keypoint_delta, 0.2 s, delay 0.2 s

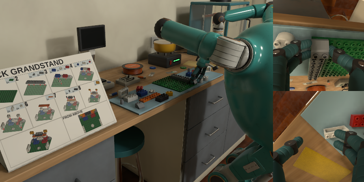R 485 391 1534, 1 100 0, -100 1 -8, 57, tips 0 -38 146, 12 37 146, -12 36 147. L 316 460 1313, -33 94 12, -61 -11 -78, 25, tips 0 24 145, 12 -19 145, -12 -19 145. Base. Camera 494, 0 37 93, 100 0 0

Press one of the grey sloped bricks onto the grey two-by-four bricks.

R500501501504499500495499499t500500500i500500500m500500500 L500502499509502510491500487t500472488i500518494m500517494 B500500500
